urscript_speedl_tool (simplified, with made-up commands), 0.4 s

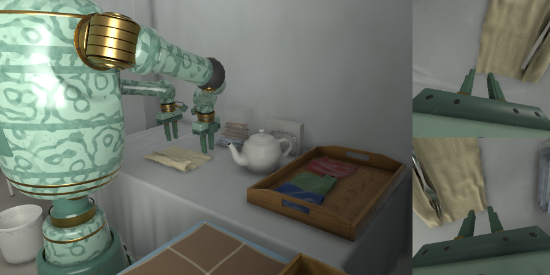R -15 448 1229, 1 100 9, 69 -7 72, 29. L -170 446 1386, 6 100 -1, -69 3 -73, 28. Base. Camera 495, -1 31 95, 100 5 0

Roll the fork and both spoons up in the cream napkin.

right: speedl(in_tool([0.001, 0.015, 0.053, 0.09, -0.02, 0.00]), a=5)
right: rq_move(188)
left: speedl(in_tool([-0.002, -0.001, 0.056, -0.05, -0.02, 0.00]), a=5)
left: rq_move(189)
set_base([0.000, 0.000, 0.000])
